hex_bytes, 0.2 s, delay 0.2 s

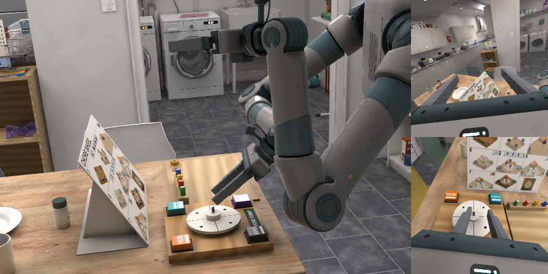R -6 632 1301, -76 65 -1, -1 1 100, 47. L -31 200 1198, -67 14 73, 74 10 66, 128. Base. Camera 738, -2 33 94, 100 6 0

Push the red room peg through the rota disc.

86CA4F8918D67FA73FC39800800806800800800000800800800
